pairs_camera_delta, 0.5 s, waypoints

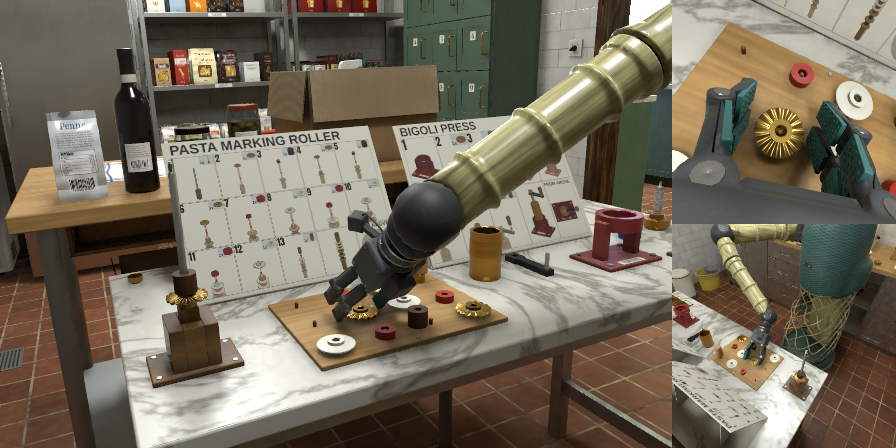R 33 114 868, -35 53 77, 84 -19 51, 65. Camera 373, -4 -96 -27

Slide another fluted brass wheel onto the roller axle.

position x=+0 y=-10 z=-2 grip=-20
